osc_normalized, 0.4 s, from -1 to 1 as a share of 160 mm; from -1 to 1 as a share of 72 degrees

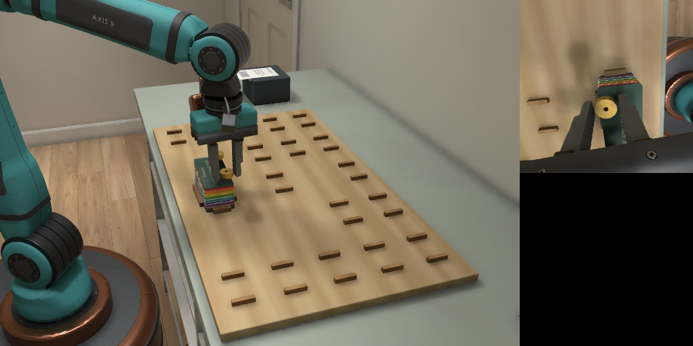R 509 -72 90, 0 0 -100, -87 -49 0, 31. Camera 665 -916 565, -9 87 -49, 99 11 0

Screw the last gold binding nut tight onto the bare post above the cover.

[0.005, -0.002, 0.000, 0.001, -0.001, 0.077, 0.44]
